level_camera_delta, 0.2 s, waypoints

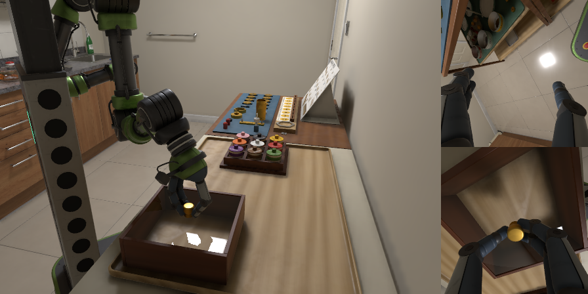R -68 416 599, 0 100 1, -84 -1 55, 10, tips 0 -16 144, 12 13 145, -12 11 145. L -351 453 1436, 47 82 32, -68 57 -46, 126, tips 0 75 145, 12 -74 147, -12 -74 147. Base. Camera 510, 0 40 92, 100 -1 0

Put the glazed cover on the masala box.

R501482502499499500490t500532481i500474486m500475486 L500500500 B500500500
